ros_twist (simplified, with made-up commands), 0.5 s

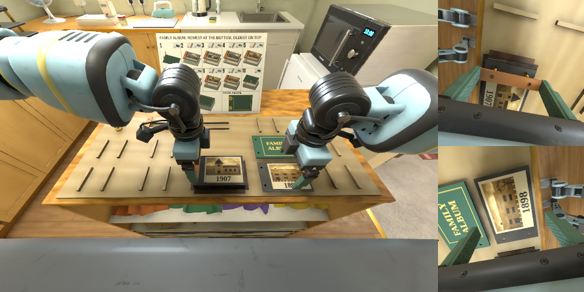R 390 -197 83, -1 -2 -100, -100 -1 1, 106. L 400 66 93, 1 0 -100, 100 0 1, 95. Base. Head 0 52. Camera 184 0 436, 62 0 -79, 0 -100 0

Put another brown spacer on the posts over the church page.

right_twist: {linear: {x: 0.000, y: 0.000, z: 0.000}, angular: {x: 0.00, y: 0.00, z: 0.00}}
right_gripper: {position: 0.106}
left_twist: {linear: {x: 0.000, y: -0.001, z: -0.032}, angular: {x: 0.00, y: 0.00, z: 0.00}}
left_gripper: {position: 0.090}
cmd_vel: {linear: {x: 0.000, y: 0.000}, angular: {z: 0.000}}
head: {pan: 0.00, tilt: 0.00}
